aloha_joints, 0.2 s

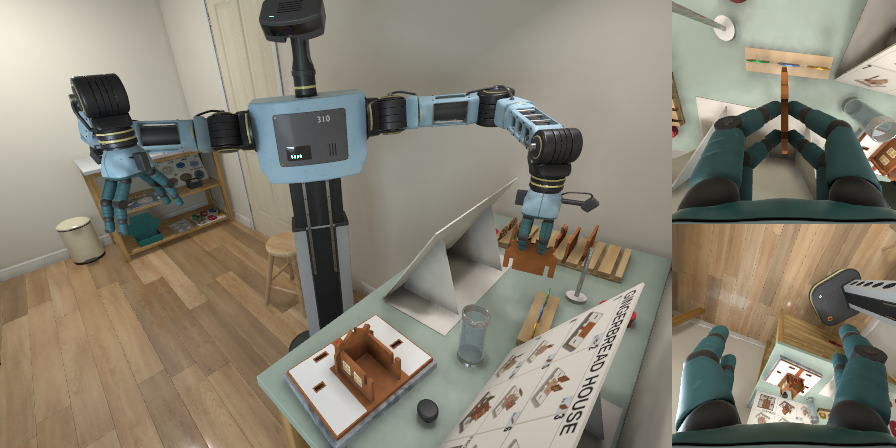R joints 111 81 -87 115 103 -110 -114, 385 -362 361, 0 0 -100, -86 50 0, 112, tips 19 -66 131, 19 66 131, -19 66 131, -19 -66 131. L joints 101 78 -107 93 -88 84 -28, 460 447 202, 0 0 -100, 74 -67 0, 2, tips 19 10 131, 19 -9 131, -19 -8 131, -19 10 131. Torso joints 809. Base. Camera 1025 -36 606, -89 8 -45, 13 99 -8
[1.759, 1.356, -1.862, 1.618, -1.537, 1.459, -0.485, 0.02, 0.019, 0.010, 0.131, 0.019, -0.009, 0.131, -0.019, -0.008, 0.131, -0.019, 0.010, 0.131, 1.931, 1.422, -1.511, 2.004, 1.802, -1.922, -1.990, 1.00, 0.019, -0.066, 0.131, 0.019, 0.066, 0.131, -0.019, 0.066, 0.131, -0.019, -0.066, 0.131, 0.809, 0.000, 0.000, 0.000]

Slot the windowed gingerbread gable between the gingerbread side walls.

[1.760, 1.363, -1.861, 1.621, -1.537, 1.459, -0.489, 0.00, 0.019, 0.003, 0.128, 0.019, 0.003, 0.125, -0.019, 0.005, 0.125, -0.019, -0.002, 0.125, 1.934, 1.424, -1.509, 2.013, 1.805, -1.924, -1.982, 1.00, 0.019, -0.066, 0.131, 0.019, 0.066, 0.131, -0.019, 0.066, 0.131, -0.019, -0.066, 0.131, 0.809, 0.025, -0.024, 0.038]
